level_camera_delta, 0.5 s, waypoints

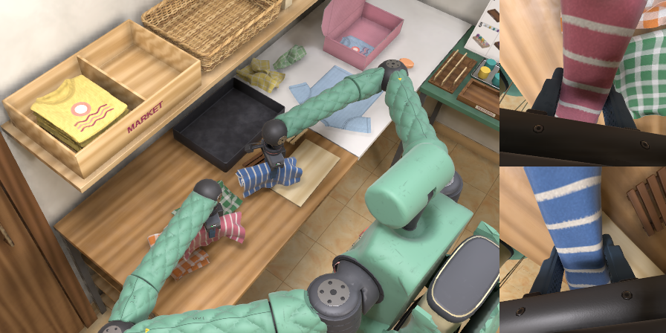R 129 1518 1143, -1 100 0, -33 0 94, 43. L -81 1518 894, 0 100 0, -34 -1 94, 43. Base. Camera 2474, 3 80 61, 100 -4 0

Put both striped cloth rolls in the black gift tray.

R499500500500500500496 L499500500500500500496 B504492500
